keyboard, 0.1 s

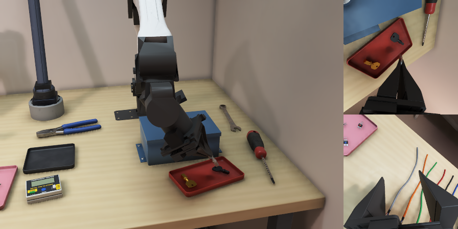R -610 374 658, 27 72 -64, -53 -45 -72, 75. L 79 413 680, 56 82 -7, 80 -56 -22, 2. Camera 1283, 0 43 90, 100 0 0

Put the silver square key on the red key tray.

L> d1 f10 s1 e1 l1 x2
